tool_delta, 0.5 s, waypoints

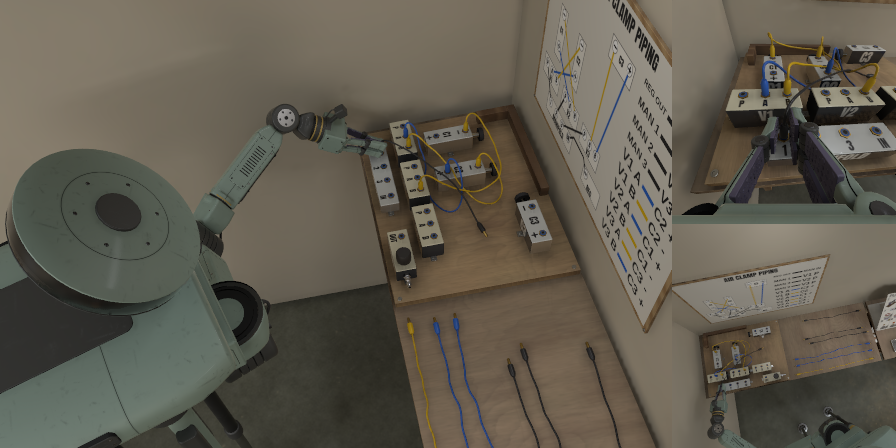R -50 1247 1171, 87 49 2, 5 -4 -100, 14. Base. Camera 1326, -10 80 60, 99 12 0

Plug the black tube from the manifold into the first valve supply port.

R500500500500500500516 B500500500
